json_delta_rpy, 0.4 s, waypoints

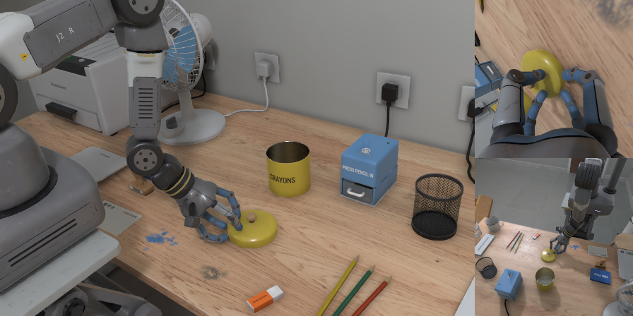R 346 -112 29, 40 -41 -82, 10 91 -41, 37, tips 0 -26 123, 25 0 122, 0 25 122, -25 0 122. Camera -178 -645 628, 63 59 -51, 63 -77 -11

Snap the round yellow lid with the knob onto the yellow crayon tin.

{"arm": {"position": {"x": -5.8, "y": 5.9, "z": 9.7}, "rotation": {"roll": 0.1, "pitch": 0.2, "yaw": 0.1}, "grip": 0.50, "thumb": {"thumb_x": 0.0, "thumb_y": -11.7, "thumb_z": 0.5}, "index": {"index_x": 12.7, "index_y": 0.0, "index_z": 1.5}, "middle": {"middle_x": 0.0, "middle_y": 13.0, "middle_z": 1.5}, "ring": {"ring_x": -13.3, "ring_y": 0.0, "ring_z": 1.2}}}
